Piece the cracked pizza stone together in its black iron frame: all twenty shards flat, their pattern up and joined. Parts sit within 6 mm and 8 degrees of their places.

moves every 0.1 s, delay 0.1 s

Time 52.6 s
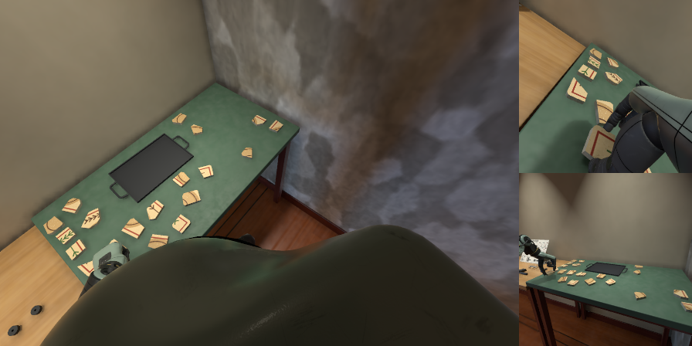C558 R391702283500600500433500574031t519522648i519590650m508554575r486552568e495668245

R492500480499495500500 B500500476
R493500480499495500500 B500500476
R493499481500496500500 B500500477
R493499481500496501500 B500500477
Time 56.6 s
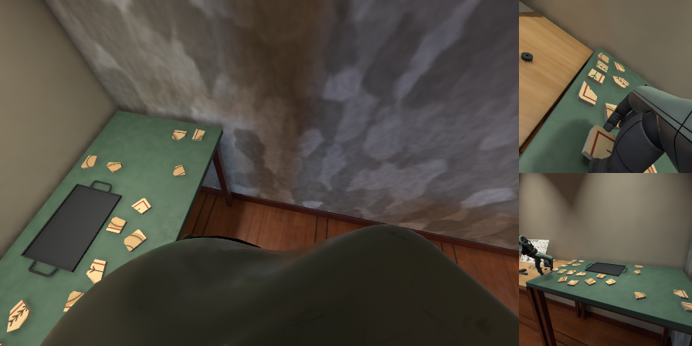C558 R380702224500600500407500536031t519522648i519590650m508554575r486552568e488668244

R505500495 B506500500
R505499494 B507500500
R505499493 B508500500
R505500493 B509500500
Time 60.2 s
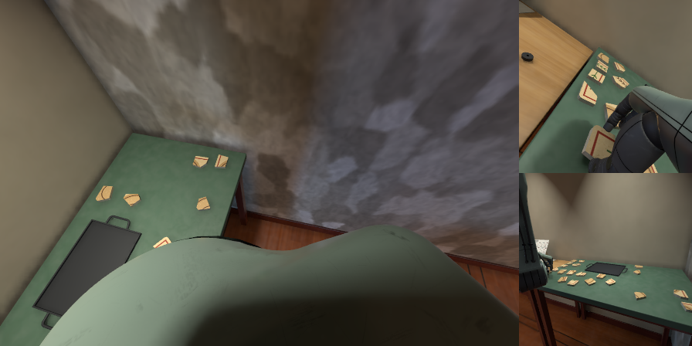C558 R411703185500600500407500536031t519522648i519590650m508554575r486552568e493668243

R502499498 B503500500
hold
hold
hold
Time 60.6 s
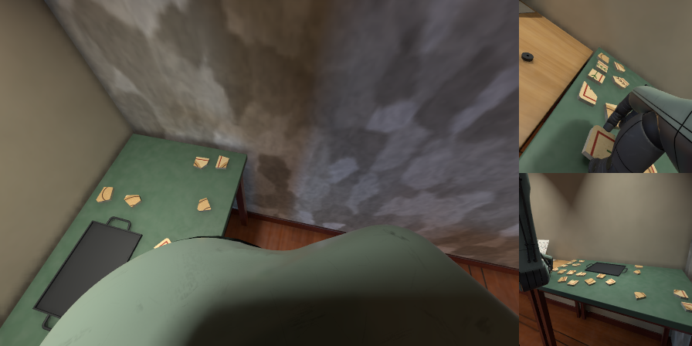C558 R412702184500600500407500536031t519522648i519590650m508554575r486552568e493668243

R495494508500495500500t500510499i502489498
R490489517500489501500
R485490526500484501500
R482492530500480501500
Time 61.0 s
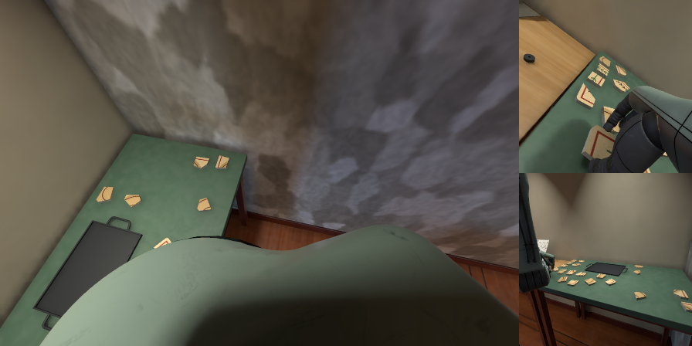C558 R410700188500600500404499528031t519521649i520589650m508554575r486552568e494668246

R481494531500480502500
R482496529500481502500
R483497528500482502500
R483498528500482502500
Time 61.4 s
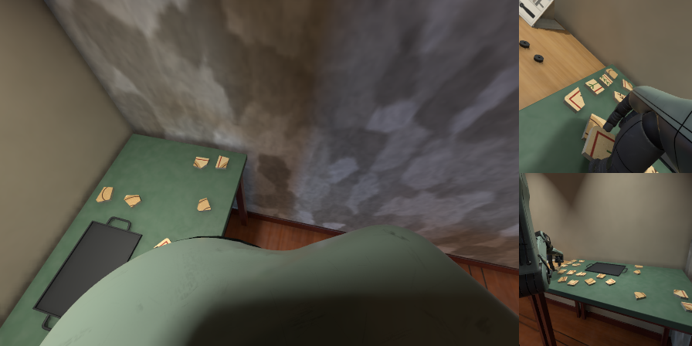C558 R401697201499600500400499498031t519521649i520589650m508554575r486552568e501668250

R484499528500482502500
R484499527500483502500
R483499528500483501500
R482499529500482501500
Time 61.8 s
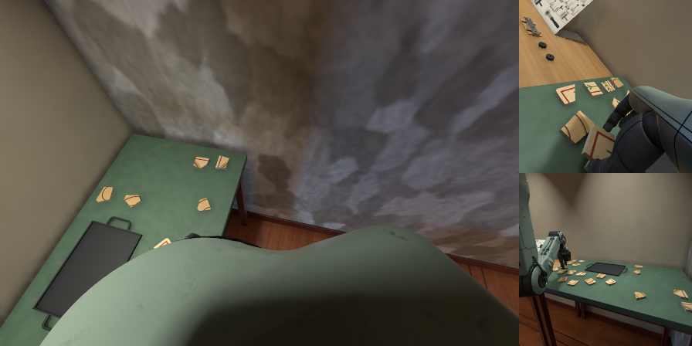C558 R394697213497600499405496470031t519521649i520589650m508554575r486552568e502668248

R482500529500481502500
R480502532500480502500
R478503535500478501500
R477503538500476500500
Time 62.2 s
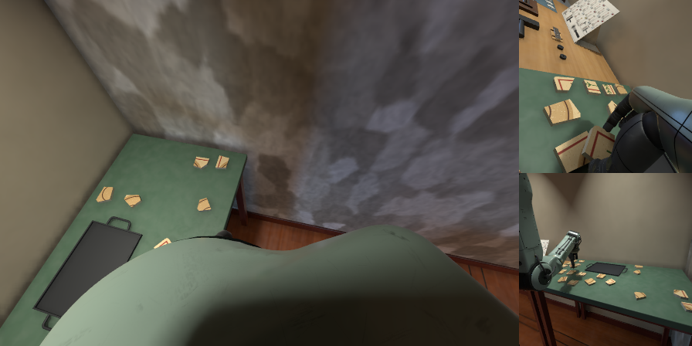C558 R385697226495600497418494443031t519521649i520589650m508554575r486552568e492668246

R475504540500474500500t502511499i500490499
R475506540500474501500
R477507537499476501500
R482508530499481500500
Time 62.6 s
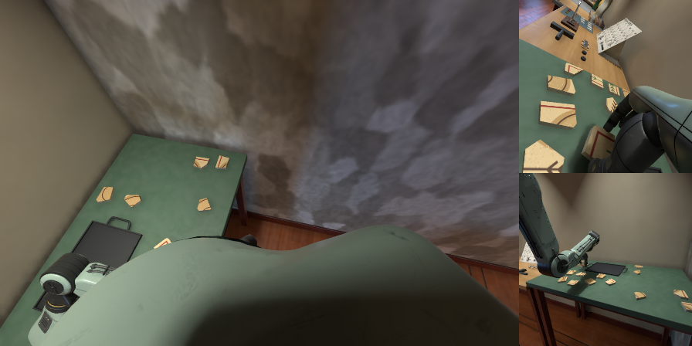C558 R375699243496600494446492416031t520521649i519589650m508554575r486552568e470665253

R487508521500487500500
R493507512501492500500
hold
R500501500
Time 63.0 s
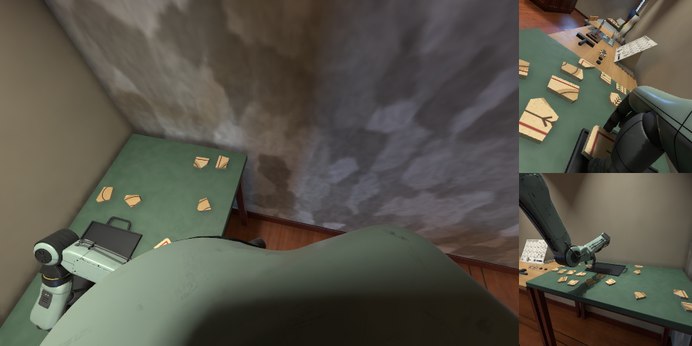C558 R368703253497600491466491406031t520521649i519589650m508554575r486552568e456659260

hold
R500500500500500500500
hold
hold
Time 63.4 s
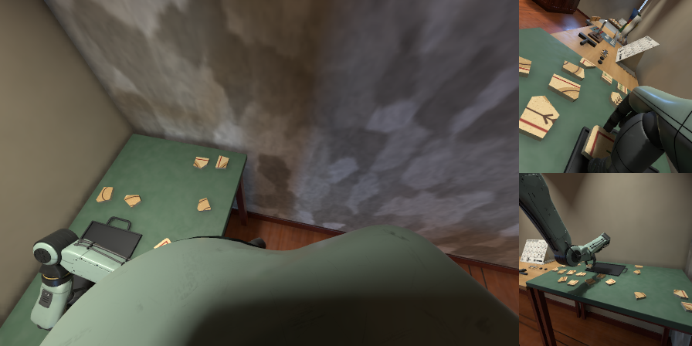C558 R368703253497600492466491406031t520521649i519589650m508554575r486552568e456659260

hold
R500506500500499500500
R500512500
R500512500
R500509500t500511498i502489498
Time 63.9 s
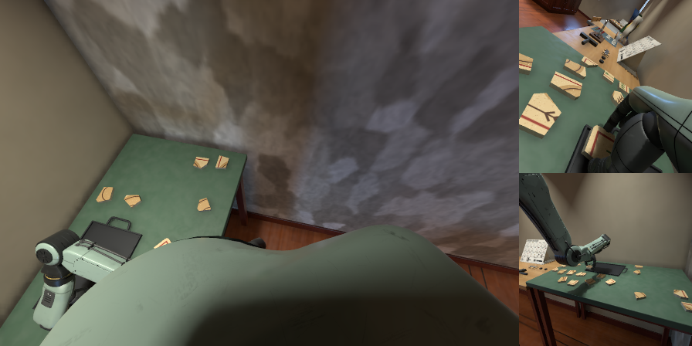C558 R368706253497600491467491406031t520521649i519589650m508554575r486552568e455659260

R501506500
R502502500
R502500499
R502500499
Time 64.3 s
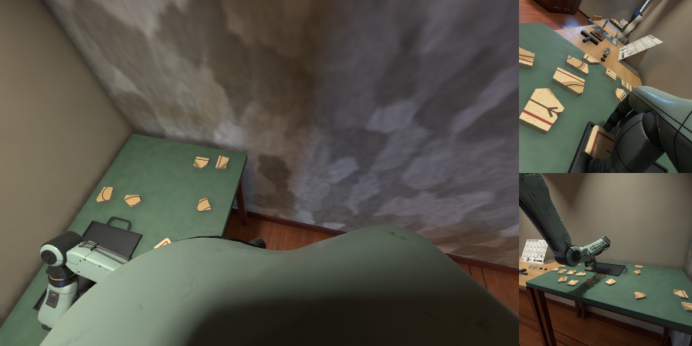C558 R368709253497600491467491406031t519521649i520589650m508554575r486552568e456659260

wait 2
Rt500508499i501492499
R500499500t500503500i500497500
R500497500t500499500i500501500
R500495500
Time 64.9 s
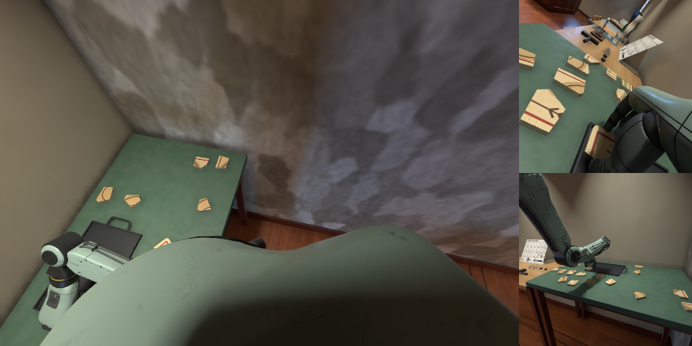C558 R369709253497600492467491406031t519521649i520590650m508554575r486552568e456659259

R500492500t500499500i500501500
R500488498i500501500
R498485490500500499500t500497500i500503500m500499503r500499502
R496486479500499498500t500494500i500507500m500499507r500498506
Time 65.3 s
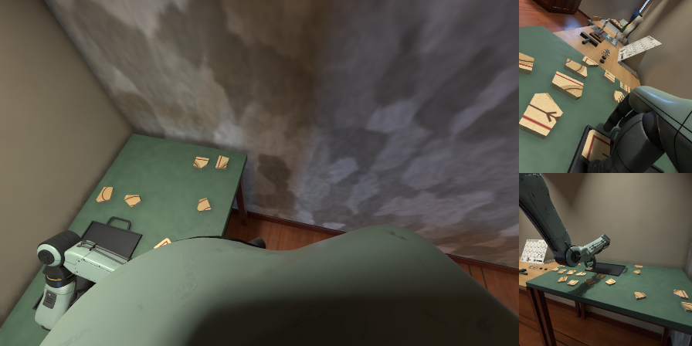C558 R369705253497600492467491406034t519519649i520591650m508554575r486552568e456659259

R493487465500499497500t500492500i500509500m500500508
R490489455500499496500m500500507r501499507
R489492448501498496500m500500507r501499506
R488494444501498496500r501499505
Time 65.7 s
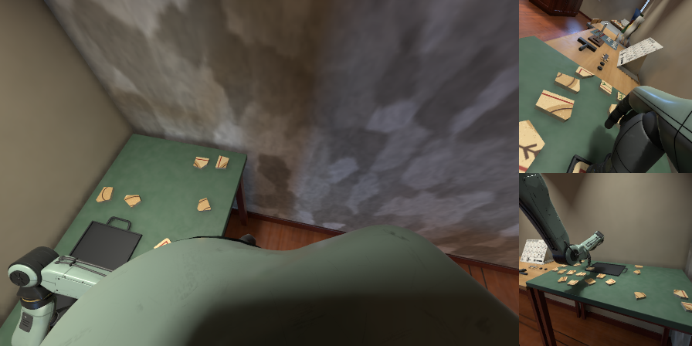C558 R366700238502600492468493406045t519512649i520600650m508553584r486550574e453658255

R488496443500499496500m500500504r500499503
R488498442500499496500
R488501442500498496500
R488502443500498496500
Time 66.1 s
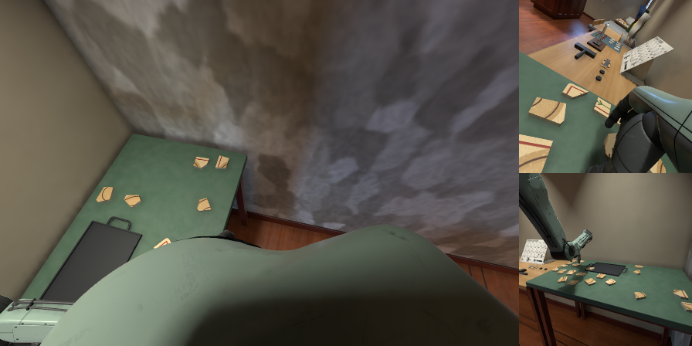C558 R361698213509599494470497405047t519511649i520601650m508553589r487548579e445655246

R489505447500499497500
R490508454499499497500
R493509467499500498500
R495509479
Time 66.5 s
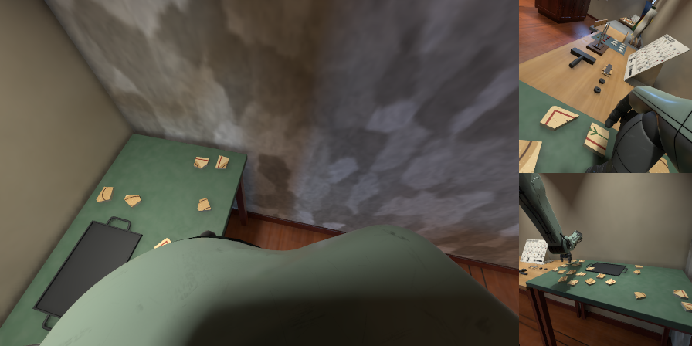C558 R357700189516599496473500404047t519511649i520601650m508553590r487548580e436649236

R498507490
R500503498500500500500
hold
hold
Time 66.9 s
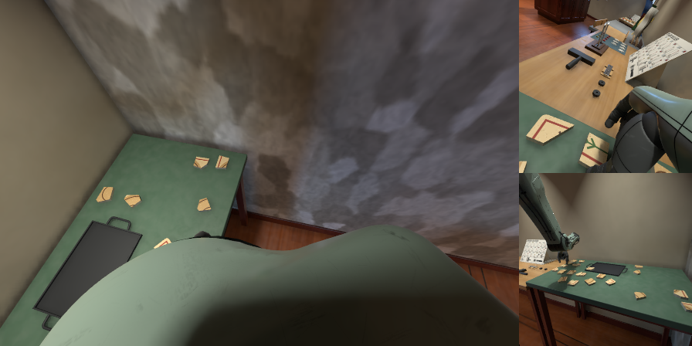C558 R356703183517598496473501404047t519511649i520601650m508553590r487548580e434647234

hold
R500510501t500504500i500497500
R500520501t500507500i500493500
R500518500t500510500i500490500
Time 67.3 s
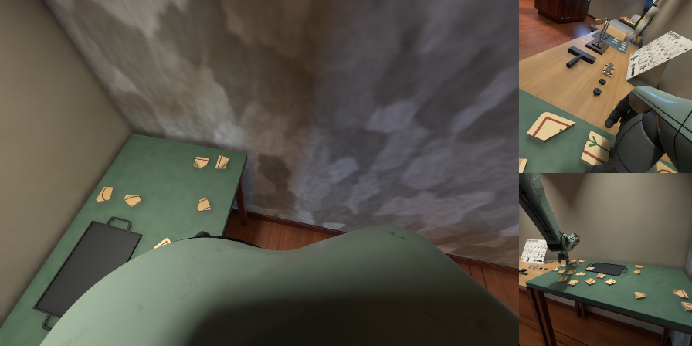C558 R356706184517598496473501404044t519513649i520599650m508553590r487548580e434647234

R499511500t500511500i500490500
R500505500t500511500i500490500
Rt500503500i500495500
Rt500500499i500497499m500500499
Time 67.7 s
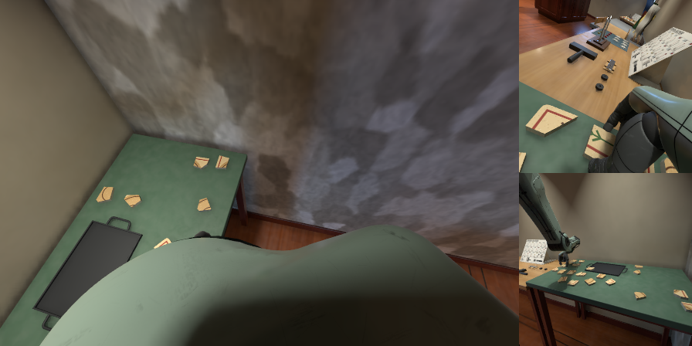C558 R356710184517598496473500404030t519522649i520590650m508553590r487548580e433646234

Rt501504499i501493499m500500497r500500498
Rt501509498i501490498m500500496r500500496
Rt501510499m500500496
Rt501511499i501490499m500500496r500500496
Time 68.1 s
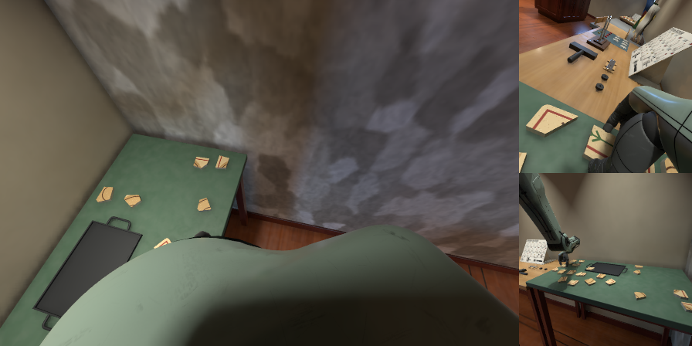C558 R356711184517598496473500404030t519521648i520588650m508553586r487548577e433647234

Rm500500496r500500497
R500499500m500500496r500500497
R500492500m500500496r500501497
R500485501500501500500
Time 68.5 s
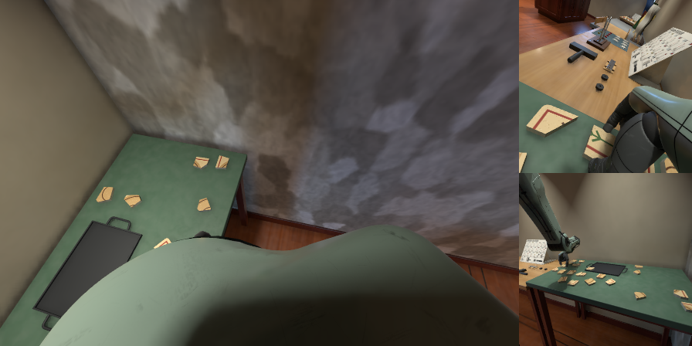C558 R356710184517598496473501404029t520522649i520588650m508553581r487549573e433647234

R500484506500507500500i501489498m500500497r500501497
R501487512500514500500m500500497r500501497
R501489519500521500500
R501491524500527500500t500511498m500501498r500501498
